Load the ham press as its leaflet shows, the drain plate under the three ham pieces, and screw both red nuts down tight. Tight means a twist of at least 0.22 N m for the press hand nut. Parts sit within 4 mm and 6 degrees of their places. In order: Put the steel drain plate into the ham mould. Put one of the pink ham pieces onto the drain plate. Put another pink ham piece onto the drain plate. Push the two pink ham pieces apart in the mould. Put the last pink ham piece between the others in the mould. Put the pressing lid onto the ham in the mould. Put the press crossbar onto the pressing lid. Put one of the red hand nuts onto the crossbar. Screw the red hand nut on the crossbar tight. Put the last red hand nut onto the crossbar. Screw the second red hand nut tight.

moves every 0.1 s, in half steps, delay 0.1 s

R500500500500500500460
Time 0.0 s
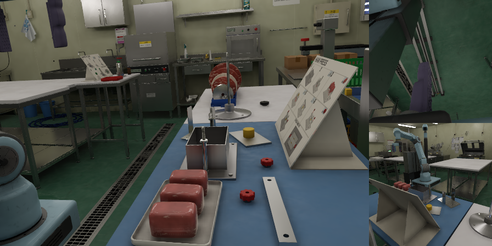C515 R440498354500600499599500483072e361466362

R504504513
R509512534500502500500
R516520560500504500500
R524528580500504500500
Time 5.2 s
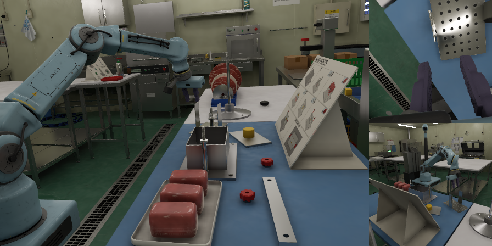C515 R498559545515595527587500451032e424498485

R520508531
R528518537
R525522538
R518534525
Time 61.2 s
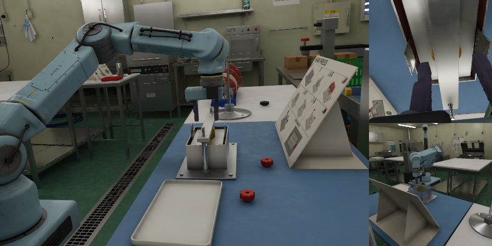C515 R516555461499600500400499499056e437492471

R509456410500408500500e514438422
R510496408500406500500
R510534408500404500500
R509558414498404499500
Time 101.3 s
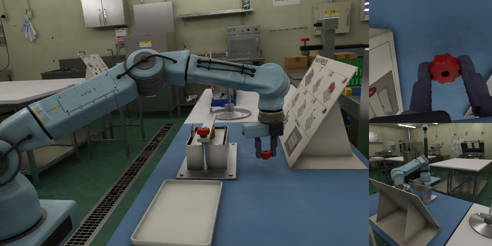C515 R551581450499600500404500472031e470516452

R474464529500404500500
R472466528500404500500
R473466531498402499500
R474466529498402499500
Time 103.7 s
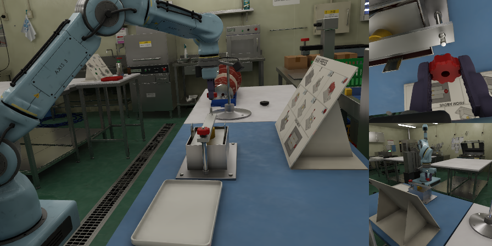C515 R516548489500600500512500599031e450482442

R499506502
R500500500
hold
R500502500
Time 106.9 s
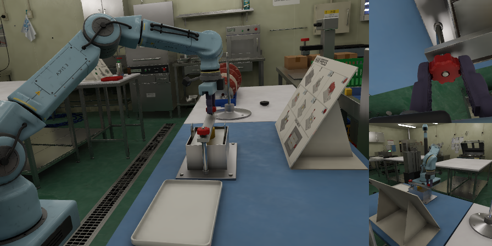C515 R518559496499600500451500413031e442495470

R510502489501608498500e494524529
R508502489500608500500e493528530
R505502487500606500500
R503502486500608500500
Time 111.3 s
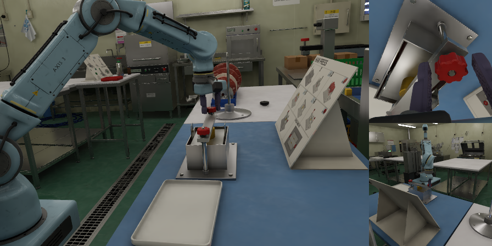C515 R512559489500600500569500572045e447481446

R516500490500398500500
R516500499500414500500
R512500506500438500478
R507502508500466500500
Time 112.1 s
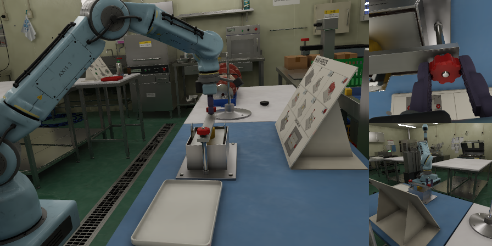C515 R515559489500600500507500600031e452484443

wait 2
R495500502500546500500
R489500503500592500500
R487500507500606500500
R489500508500606500500
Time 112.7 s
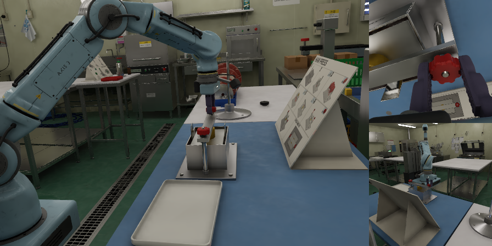C515 R514559490500600500549500587031e449483446

R492500511500606500500
R494500512500606500500
R497500514500606500500e479506536
R500500513500608500500
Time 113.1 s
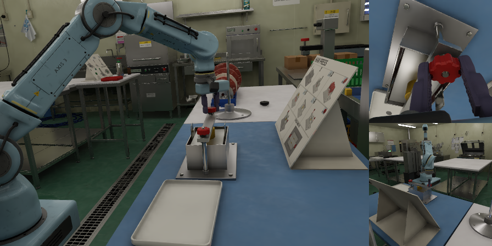C515 R512559492500600500597500524031e445483453

R502500514500606500500
R504500513500606500500
R508500511501606498500
R511500510500606500500
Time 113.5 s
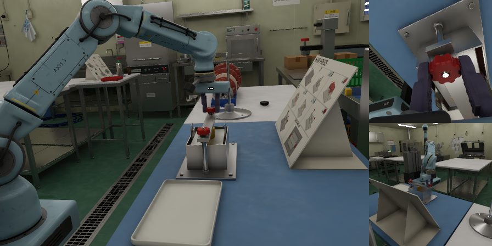C515 R512559495500600500584500445031e442486460

R511500508500606500500
R513500505500606500500
R514500503500608500500
R514500498500608500500
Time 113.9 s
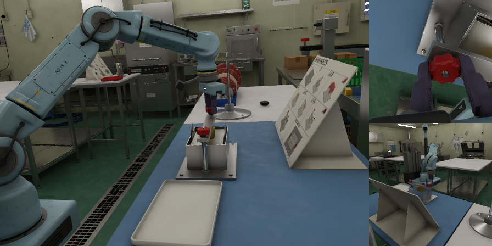C515 R515559497499600500517500402031e442491467

R513500496500606500500
R513500493500606500500e496526529
R512500490500606500500
R510500489500606500500
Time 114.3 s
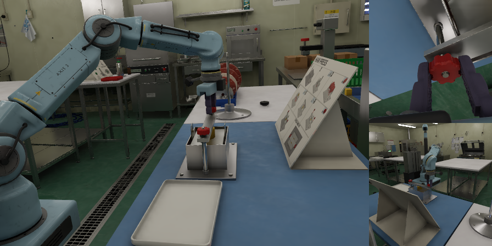C515 R518559496499600500440500420031e441497472

R506500488500606500500
R505500487500602500500
R502500488500586500500
R500500491500564500500
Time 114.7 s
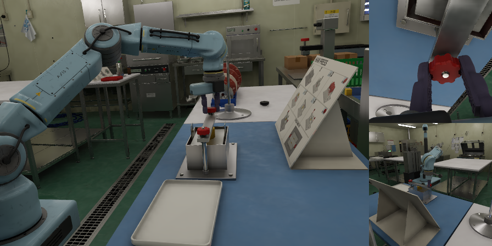C515 R519560493499600500401500485031e440501477

R500500496500536500500
hold
hold
R500500500500498500514
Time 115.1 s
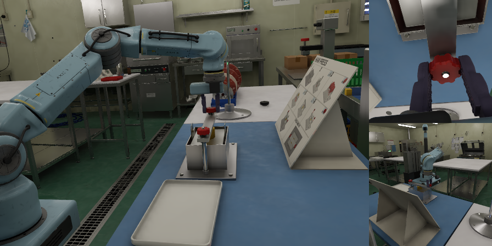C515 R519560493500600500400500508031e440502478

hold
R500500500500500500500
hold
hold
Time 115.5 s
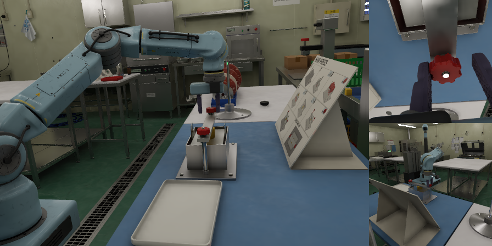C515 R520560493500600500400500508045e440502478

R506500501500494500500
R511500501500482500500
R507500508500448500500
R499500515500412500500
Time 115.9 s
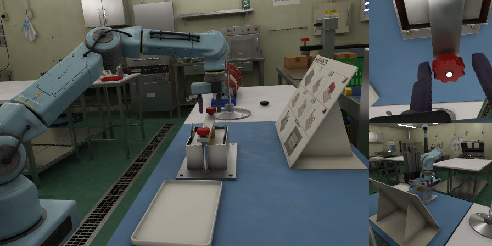C515 R521560493500600500400500496045e442501476

R495498518500398500500
R492498516500396500500e501484485
R487500516500396500500
R482500513498396499500
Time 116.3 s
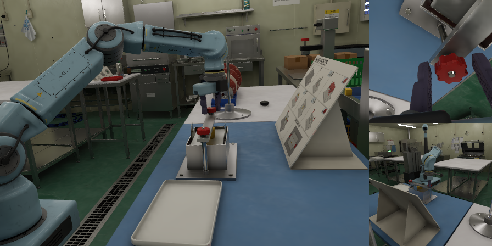C515 R519559497499600500431500427045e442497472

R483500507498394499500
R482498504500394500500
R481500501500396500500
R479500496500396500500
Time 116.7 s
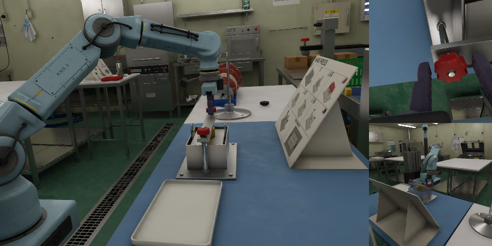C515 R516559498500600500505500400045e442491467

R480500494500394500500
R485500490500396500500
R487500486500396500500
R489498483500396500500
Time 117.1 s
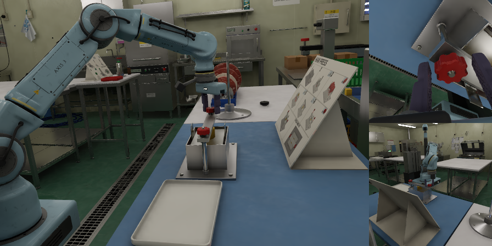C515 R512559497500600500576500434045e442486460

R492498480500394500500
R496500482500396500500
R500500482500396500500
R503500481500396500500
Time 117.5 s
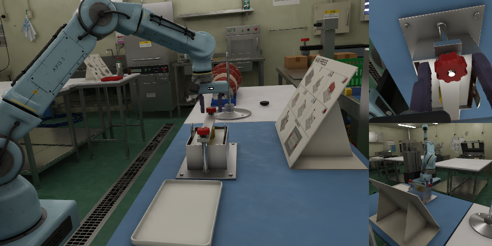C515 R510559493500600500600500510045e445482452

R507500481500396500500e514496473
R511500483500396500500
R514500487500396500500
R517500489500398500500
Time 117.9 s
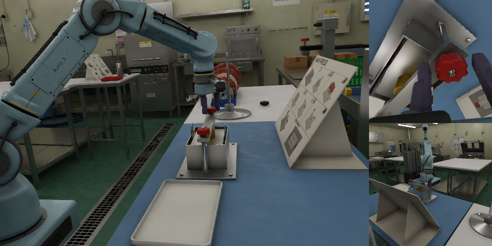C515 R512559489500600500563500578045e448482445

R516500499500414500500
R511500508500436500477
R507500508500466500500
R504500502500490500500
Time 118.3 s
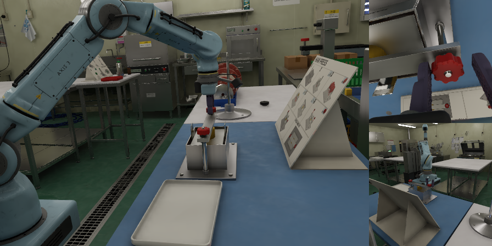C515 R515559489500600500509500600041e452484443

hold
hold
hold
hold
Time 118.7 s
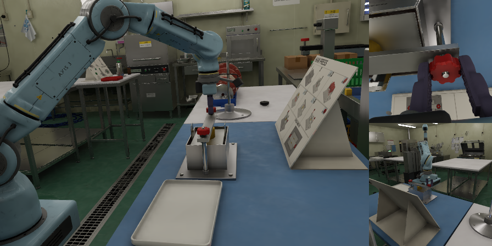C515 R515559489500600500508500600031e452484443

hold
R495500502500546500500
R489500503502590501500
R487500507502606501500
R489500508500608500500
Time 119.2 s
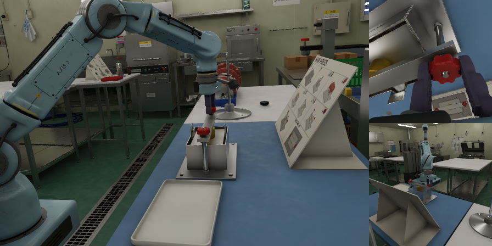C515 R513559490500600500558500582031e449483446

R493500510500606500500
R494502511500606500500
R498502512501606498500
R500502513500608500500
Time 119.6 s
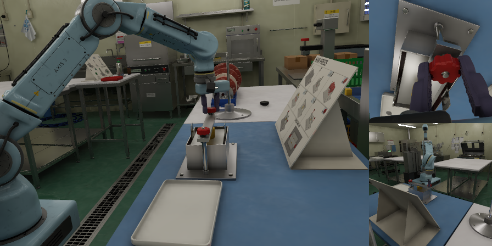C515 R512559493500600500599500514031e445483453

R502502513500606500500
R505502512500606500500
R508502511500606500500
R509502509500608500500e489520539
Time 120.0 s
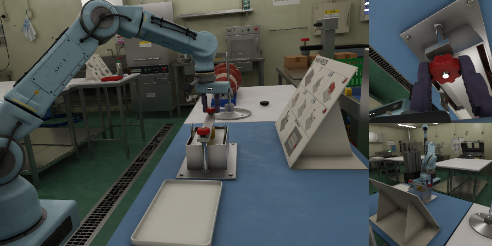C515 R513559496500600500578500438031e443486460

R511502506500608500500
R512502504500608500500
R512502502500608500500
R513502500500606500500
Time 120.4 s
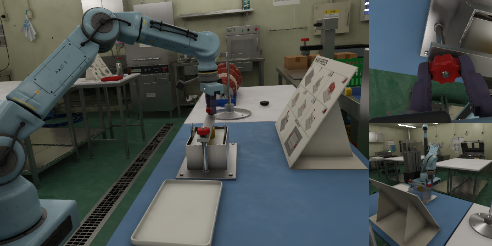C515 R516559497500600500508500400031e442491467

R513502496500606500500
R512502495500606500500
R511502492500608500500
R508502489500606500500
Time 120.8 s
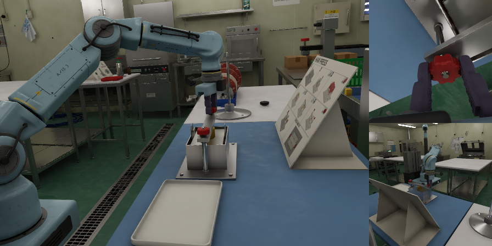C515 R518560496500600500432500427031e441496472

R506502488500606500500
R504502488500602500500e493526526
R501502489500588500500
R500502491500564500500
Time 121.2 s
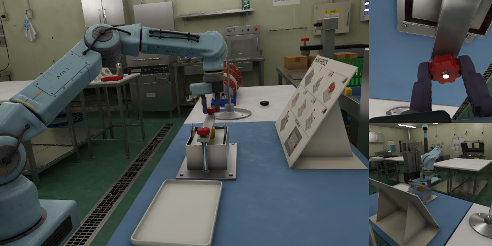C515 R519560493500600500400500493031e440501477

R500502496500534500500
hold
hold
R500502500500500500514
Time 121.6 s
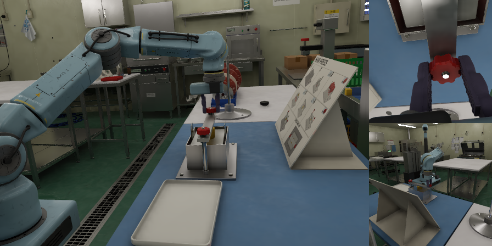C515 R519560492500600500400500508031e440502478

hold
hold
hold
hold
